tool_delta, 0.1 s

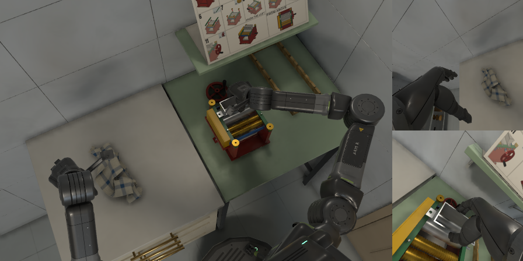R 112 1156 641, -1 100 3, -45 -3 89, 41, tips 14 15 124, 23 71 125, 6 71 126, -10 43 56, -22 42 51. L -359 942 285, 0 100 0, 74 0 -67, 96, tips 15 12 123, 21 -106 124, 4 -106 125, -13 -107 122, -28 -104 102. Base. Camera 1329, -3 91 42, 100 3 0

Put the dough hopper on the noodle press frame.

R500499500499499501485t500513498i500494499m500492498r500500500l501499501 L500500500t500500500 B500500500
